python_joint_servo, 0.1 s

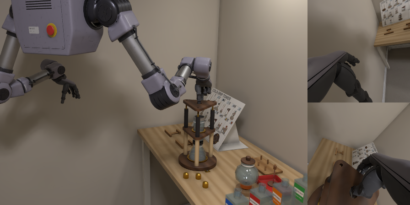R joints 6 29 104 36 -72 -9, 510 -385 315, 0 0 -100, 96 27 0, 38, tips 15 20 125, 23 73 125, 5 73 126, -12 43 56, -28 40 51. L joints -27 14 133 7 -68 10, 333 306 291, 0 -1 -100, -100 0 0, 96, tips 15 12 123, 26 -105 124, 5 -106 125, -16 -106 122, -40 -102 103. Torso joints 777. Base. Camera -827 -835 706, 85 45 -27, 47 -88 -1
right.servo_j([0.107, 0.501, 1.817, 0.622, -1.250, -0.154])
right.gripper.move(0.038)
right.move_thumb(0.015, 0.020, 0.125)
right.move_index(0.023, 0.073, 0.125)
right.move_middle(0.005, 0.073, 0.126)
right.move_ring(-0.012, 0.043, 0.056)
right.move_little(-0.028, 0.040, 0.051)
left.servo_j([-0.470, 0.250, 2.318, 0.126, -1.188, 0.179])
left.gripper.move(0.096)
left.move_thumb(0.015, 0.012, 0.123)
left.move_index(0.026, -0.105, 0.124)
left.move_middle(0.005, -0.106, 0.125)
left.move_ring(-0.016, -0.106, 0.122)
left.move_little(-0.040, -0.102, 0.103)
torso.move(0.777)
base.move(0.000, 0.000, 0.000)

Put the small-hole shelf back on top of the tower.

right.servo_j([0.116, 0.498, 1.809, 0.629, -1.266, -0.176])
right.gripper.move(0.023)
right.move_thumb(0.016, 0.039, 0.121)
right.move_index(0.022, 0.063, 0.123)
right.move_middle(0.005, 0.063, 0.123)
right.move_little(-0.028, 0.041, 0.051)
left.servo_j([-0.470, 0.250, 2.319, 0.126, -1.188, 0.180])
